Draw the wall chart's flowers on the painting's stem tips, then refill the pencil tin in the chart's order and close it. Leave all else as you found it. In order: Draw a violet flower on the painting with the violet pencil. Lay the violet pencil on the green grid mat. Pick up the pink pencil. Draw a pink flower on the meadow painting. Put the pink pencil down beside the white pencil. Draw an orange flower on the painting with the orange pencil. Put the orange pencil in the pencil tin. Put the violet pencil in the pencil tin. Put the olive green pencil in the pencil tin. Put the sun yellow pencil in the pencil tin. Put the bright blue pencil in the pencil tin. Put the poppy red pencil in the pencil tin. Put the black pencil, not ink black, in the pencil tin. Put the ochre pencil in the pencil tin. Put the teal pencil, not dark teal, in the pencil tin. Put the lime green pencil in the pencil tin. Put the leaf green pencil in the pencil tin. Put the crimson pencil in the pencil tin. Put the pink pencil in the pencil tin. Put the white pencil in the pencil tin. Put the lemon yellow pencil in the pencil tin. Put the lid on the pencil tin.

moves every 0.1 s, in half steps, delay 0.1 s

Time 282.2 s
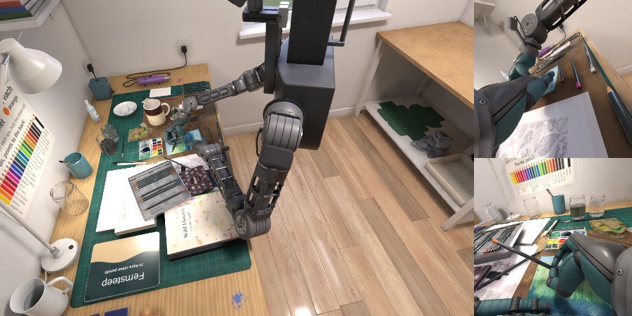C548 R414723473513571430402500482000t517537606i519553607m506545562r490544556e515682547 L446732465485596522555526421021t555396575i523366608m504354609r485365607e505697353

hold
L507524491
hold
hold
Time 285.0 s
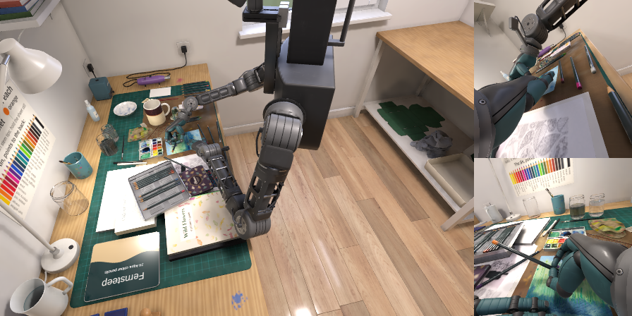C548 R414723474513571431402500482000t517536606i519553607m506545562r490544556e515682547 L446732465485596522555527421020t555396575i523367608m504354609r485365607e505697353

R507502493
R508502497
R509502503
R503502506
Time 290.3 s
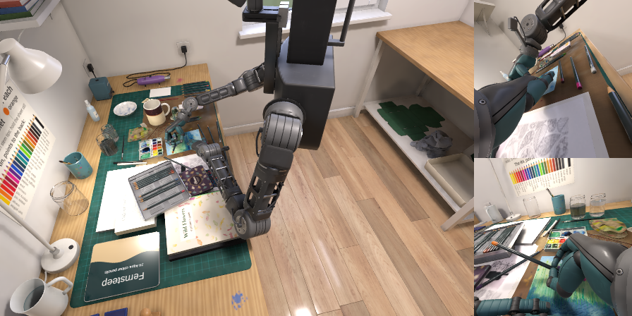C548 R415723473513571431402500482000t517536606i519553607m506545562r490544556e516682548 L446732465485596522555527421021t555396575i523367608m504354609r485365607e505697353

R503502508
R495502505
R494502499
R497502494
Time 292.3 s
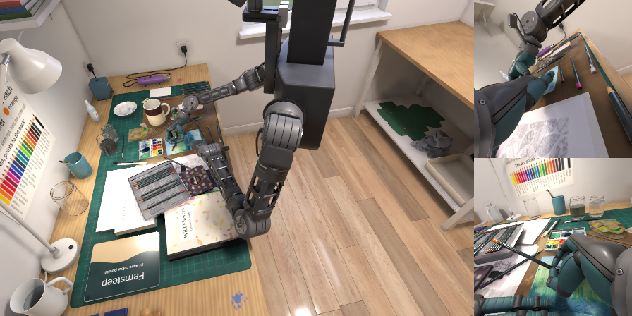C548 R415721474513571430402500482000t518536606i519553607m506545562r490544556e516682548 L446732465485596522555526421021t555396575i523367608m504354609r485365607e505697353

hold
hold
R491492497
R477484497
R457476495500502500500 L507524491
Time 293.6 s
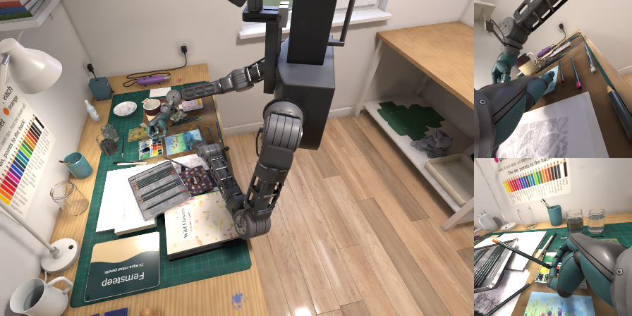C548 R395712473512571430401500483000t518536606i519553607m506545562r490544556e500676538 L446733465485596522555527421021t555396575i524366608m504354609r485365607e505697353

hold
R515508508
R527516518
R538522524
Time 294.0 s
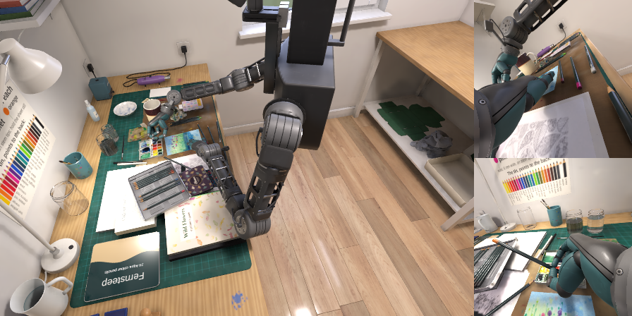C548 R397712474512571430401500483000t518536606i519553607m506545562r490544556e503677540 L446732465485596522555527421021t555396575i524367608m504354609r485365607e505697353

R542522526e536508535
R545522527 L507526491
R543522530
R545524527 L507524491
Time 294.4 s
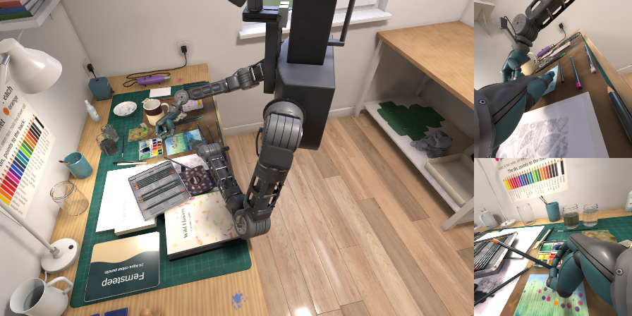C548 R405717480512571430401500483000t518536606i519553607m506545562r490544556e511679547 L446733465485596522555527421021t555396575i524366608m504354609r485364607e505697353

R543522528
R536518523500498500500
R527516516
R515512508
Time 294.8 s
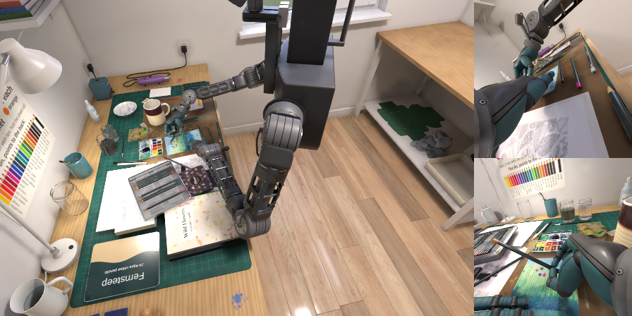C548 R413721486512571431402500483000t518536606i519553607m506545562r490544556e518680552 L446733465485596522555527421021t555396575i524366608m504354609r485365607e505697353

R507510503
hold
R504506497
hold
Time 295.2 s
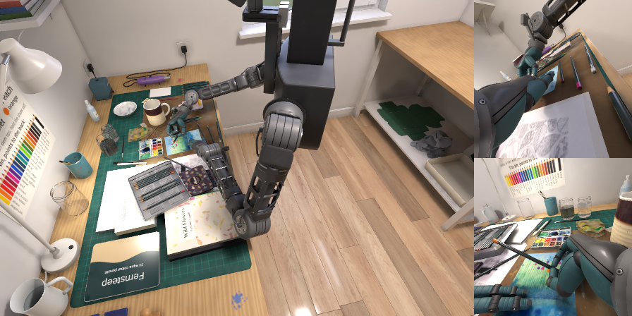C548 R414723486512571430402500482000t518536606i519553607m506545562r490544556e518681552 L446733465485596522555527421021t555396575i524366607m504353609r485364607e505697353

hold
hold
R502502498
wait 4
R502502498
R501502496
R503502495
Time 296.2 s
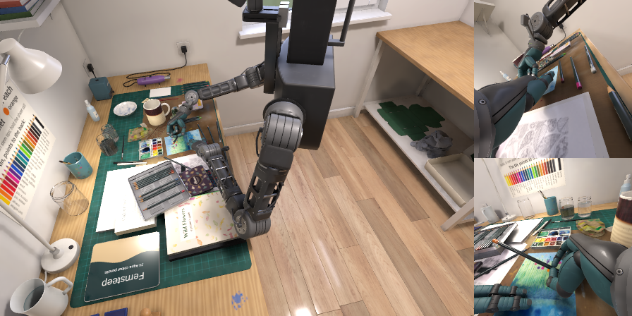C548 R414723486512571430402500482000t518536606i519553607m506545562r490544556e518681551 L446733465485596522555527421021t555396575i524366608m504353609r485364607e505697353

R505502495
R506502499
R506502501
R505502503
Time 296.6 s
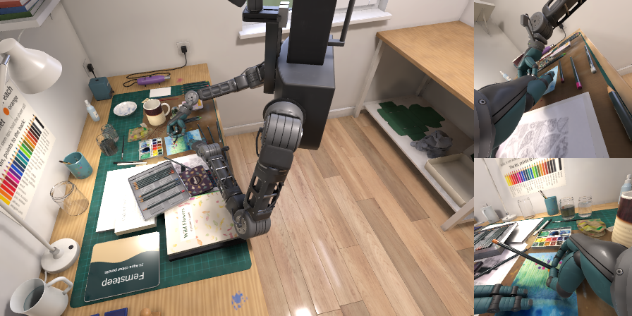C548 R414723486512571431402500482000t518536606i519553607m506545562r490544556e519681552 L446733465485596522555527421021t555396575i524366608m504353609r485364607e505697353

R500502502
R498502498
R499502494
R503502493
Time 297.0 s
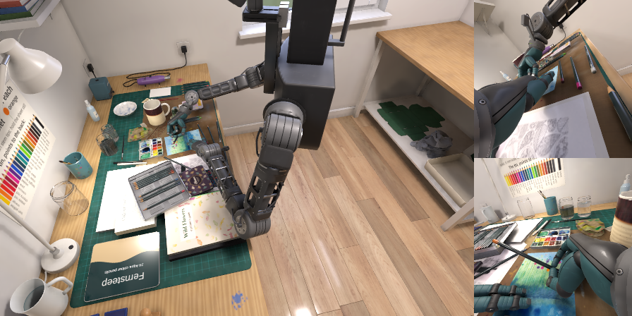C548 R414723486512571430402500482000t518536606i519553607m506545562r490544556e518681551 L446733465485596522555527421021t555396575i524366608m504353609r485364607e505697353

R505502495
R508502497
R506502501
R503502504
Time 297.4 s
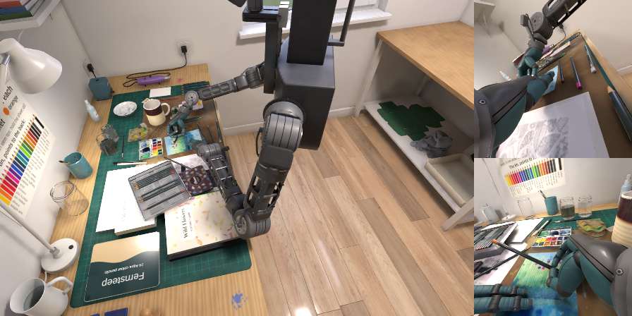C548 R414723486512571431402500482000t518536606i519553607m506545562r490544556e519681552 L446733465485596522555527421021t555396575i524366608m504353609r485364607e505697353

R499502504
R498502498
R499502494
R503502491
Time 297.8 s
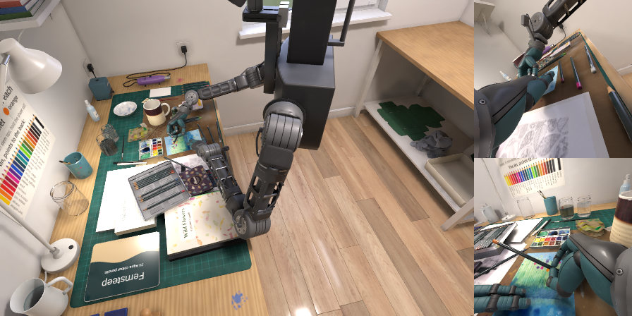C548 R414723486512571430402500482000t518536606i519553607m506545562r490544556e518681551 L446733465485596522555527421021t555396575i524366608m504353609r485364607e505697353

R507502493
R510502496
R509502503
R503502506
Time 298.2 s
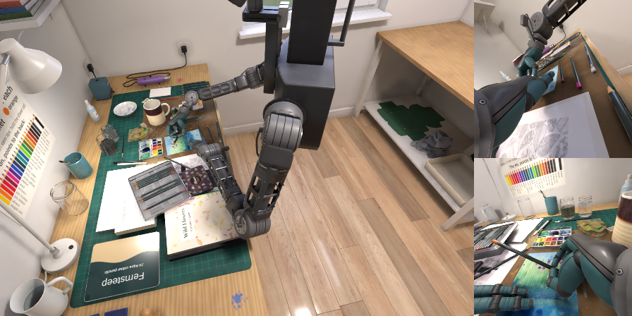C548 R415723486512571431402500482000t518536606i519553607m506545562r490544556e519681552 L446733465485596522555527421021t555396575i524366608m504353609r485364607e505697353

R499502504
R496502499
R497502492
R502502490
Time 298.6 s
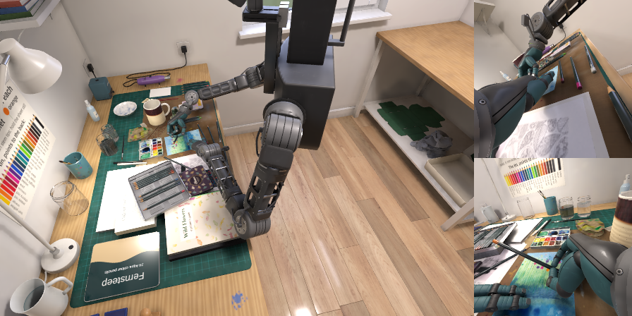C548 R414723486512571430402500483000t518536606i519553607m506545562r490544556e518681551 L446733465485596522555527421021t555396575i524366608m504353609r485364607e505697353

R507502493
R508502499
R504502501
R502502502
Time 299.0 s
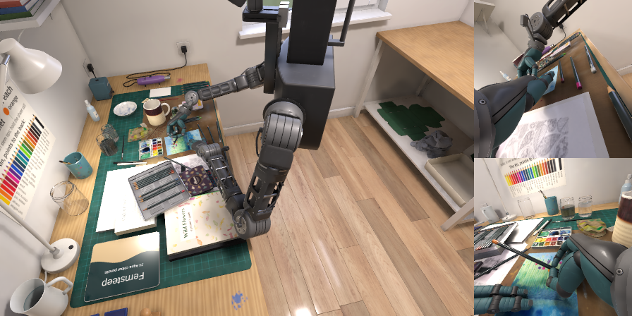C548 R414723486512571431402500482000t518536606i519553607m506545562r490544556e518681551 L446733465485596522555527421021t555396575i524366608m504353609r485364607e505697353

hold
hold
R502502498
R499502496
R501502496
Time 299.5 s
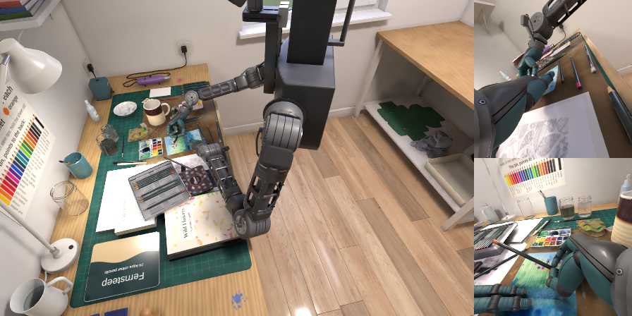C548 R414723486512571431402500483000t518536606i519553607m506545562r490544556e518681551 L446733465485596522555527421021t555396575i524366608m504353609r485364607e505697353

R507502495
R510502498
R509502503
R503502506
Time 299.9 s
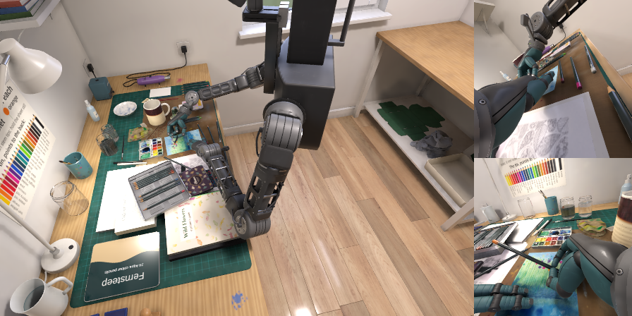C548 R415723486512571431402500482000t518536606i519553607m506545562r490544556e519681552 L446733465485596522555527421021t555396575i524366608m504353609r485364607e505697353

R499502504
R495502497
R497502492
R502502490
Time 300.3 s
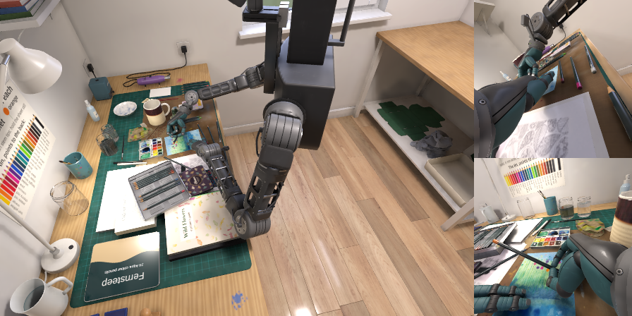C548 R414723486512571431402500482000t518536606i519553607m506545562r490544556e518681551 L446732465485596522555526421021t555396575i524366607m504353609r485364607e505697353

R509502493
R512502498
R509502505
R503502506
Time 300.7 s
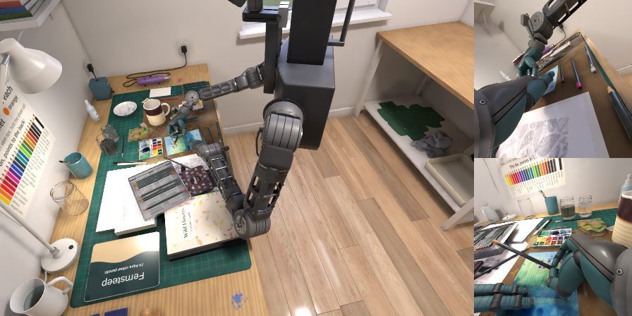C548 R415723486512571431402500482000t518536606i519553607m506545562r490544556e519681552 L446733465485596522555526421021t555396575i524366608m504353609r485364607e505697353

R497502505
R494502499
R495502493
R504502487
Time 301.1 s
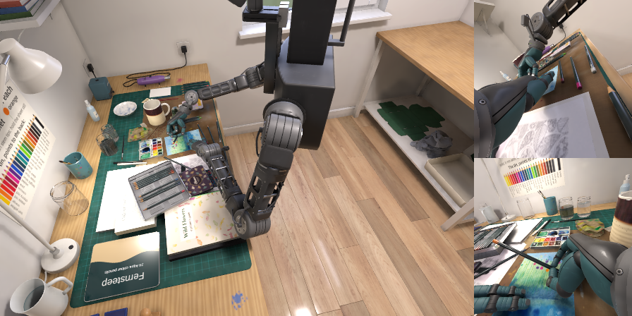C548 R413723486512571431402500482000t518536606i519553607m506545562r490544556e518681551 L446733465485596522555526421021t555396575i524366607m504353609r485364607e505697353

R511502490
R512502498
R509502505
R503502508
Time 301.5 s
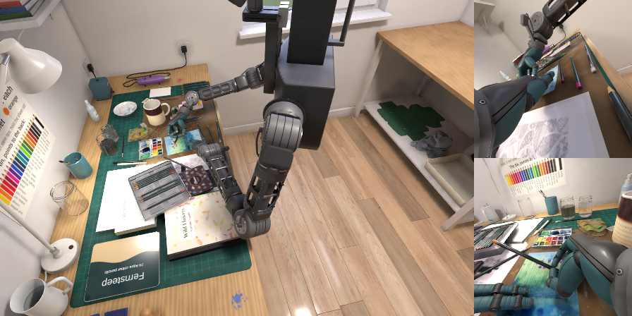C548 R415723486512571431402500482000t518536606i519553607m506545562r490544556e519681552 L446733465485596522555526421021t555396575i524366608m504353609r485364607e505697353

R497502507
R494502499
R495502491
R502502486
